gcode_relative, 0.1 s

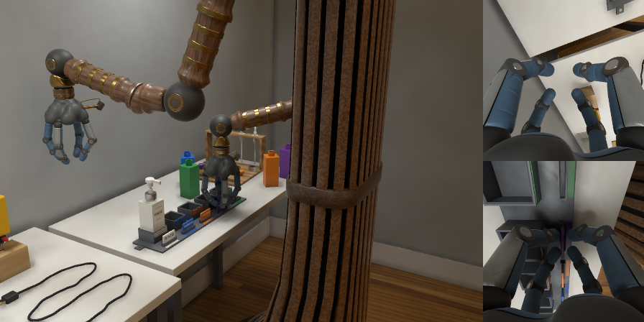R 329 -47 45, 0 2 -100, -71 70 1, 26, tips 0 -22 179, 23 0 179, 0 23 179, -22 3 177. L 614 363 281, 0 -1 -100, -91 -43 0, 50, tips 0 35 178, 34 0 179, 0 -35 179, -35 0 179. Base. Camera -549 1271 698, 49 -82 -30, -86 -52 0

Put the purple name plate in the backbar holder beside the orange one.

T1 G91 G1 X1.7 Y-2.7 Z10.5 A0.1 B-0.1 C-0.6 S25.9
T1 M100 (ring) -1.0 -1.2 1.1
T2 G91 G1 X0.4 Y0.1 Z-0.3 A0.0 B0.0 C0.0 S50.7
